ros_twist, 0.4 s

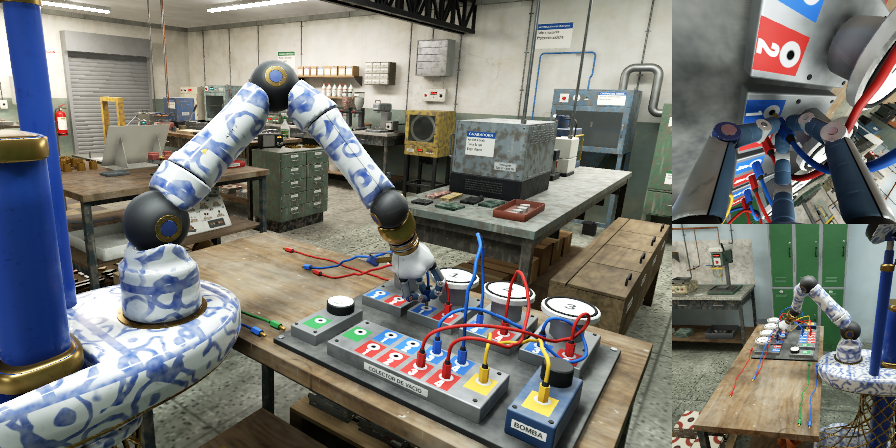R 531 -293 935, 53 -10 -84, 82 -19 54, 9, tips 0 -14 144, 12 4 146, -11 4 145. Base. Camera -369 -773 1363, 74 62 -26, 65 -76 3

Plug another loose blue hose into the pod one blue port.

twist: {linear: {x: -0.001, y: -0.001, z: -0.021}, angular: {x: 0.00, y: 0.00, z: 0.00}}
gripper: {position: 0.011}
thumb: {thumb_x: 0.000, thumb_y: 0.000, thumb_z: 0.000}
index: {index_x: 0.000, index_y: 0.000, index_z: 0.000}
middle: {middle_x: 0.000, middle_y: 0.000, middle_z: 0.000}
cmd_vel: {linear: {x: 0.000, y: 0.000}, angular: {z: 0.000}}
